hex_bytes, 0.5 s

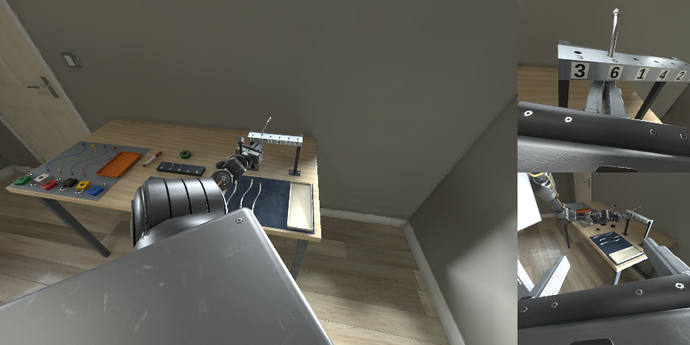R 422 290 67, -72 16 68, 62 -30 73, 110. L 8 498 758, 50 2 86, 86 0 -50, 6. Camera 1491, 0 66 75, 100 0 0

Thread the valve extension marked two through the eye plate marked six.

8008008008008008000005C080584B800800800F12
